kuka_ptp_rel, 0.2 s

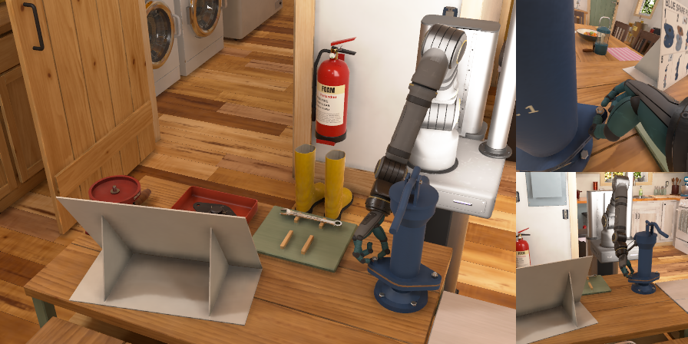R joints -9 24 -19 131 -19 -21 72, 507 -33 76, 35 42 -84, 73 -69 -4, 12, tips 14 22 90, 14 56 92, 5 37 59. Torso joints 565. Base. Camera 1646 207 1035, -77 -36 -53, -41 91 -2

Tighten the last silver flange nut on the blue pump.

PTP_REL {A1 12.31, A2 0.30, A3 7.88, A4 -3.35, A5 -27.32, A6 -1.28, A7 5.41}
GRIP(11.8)
SET_middle({middle_x 0.0, middle_y -0.8, middle_z 1.2})
